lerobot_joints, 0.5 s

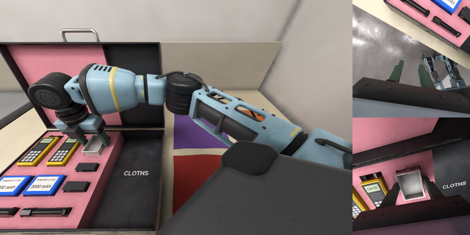R joints 122 5 -85 68 89 -95 102, 579 5 75, 0 1 -100, -64 -77 0, 64. L joints 126 66 -70 130 107 -107 42, 379 288 165, 1 0 -100, -42 -91 0, 40. Torso joints 338. Base. Head -40 42. Camera 201 -54 425, 57 -48 -67, -64 -77 0
{"right_j1.pos": 122.5, "right_j2.pos": 5.4, "right_j3.pos": -84.8, "right_j4.pos": 67.6, "right_j5.pos": 89.0, "right_j6.pos": -94.9, "right_j7.pos": 101.9, "right_grip.pos": 59, "left_j1.pos": 126.5, "left_j2.pos": 65.9, "left_j3.pos": -69.8, "left_j4.pos": 129.7, "left_j5.pos": 107.2, "left_j6.pos": -107.0, "left_j7.pos": 41.8, "left_grip.pos": 36, "t1.pos": 337.6, "forward.pos": 0.0, "left.pos": 0.0, "turn_left.pos": 0.0, "pan.pos": -40.0, "tilt.pos": 42.0}

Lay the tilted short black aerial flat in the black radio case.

{"right_j1.pos": 125.2, "right_j2.pos": 5.5, "right_j3.pos": -82.5, "right_j4.pos": 67.5, "right_j5.pos": 90.6, "right_j6.pos": -98.3, "right_j7.pos": 99.9, "right_grip.pos": 59, "left_j1.pos": 126.2, "left_j2.pos": 64.2, "left_j3.pos": -69.7, "left_j4.pos": 130.4, "left_j5.pos": 107.3, "left_j6.pos": -106.6, "left_j7.pos": 40.8, "left_grip.pos": 36, "t1.pos": 337.6, "forward.pos": 0.0, "left.pos": 0.1, "turn_left.pos": 0.0, "pan.pos": -39.8, "tilt.pos": 42.0}
